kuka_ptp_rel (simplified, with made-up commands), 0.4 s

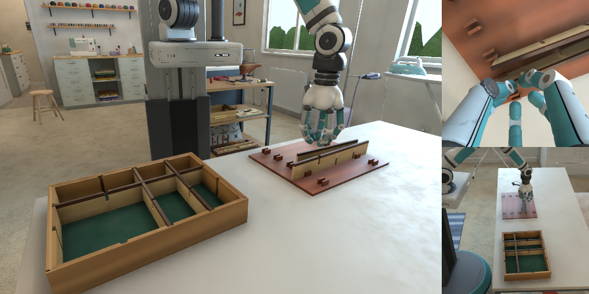R joints -31 47 95 -1 37 9, 564 285 110, -1 -1 -100, 92 38 -1, 26, tips 0 -10 147, 19 -6 146, 15 21 146, -16 22 146, -19 -6 147. Torso joints 791. Base. Camera 1113 -179 366, -87 29 -39, 32 95 0

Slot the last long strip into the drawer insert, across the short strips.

PTP_REL {A1 -3.30, A2 4.02, A3 -4.37, A4 -0.06, A5 0.04, A6 11.37}
GRIP(25.7)
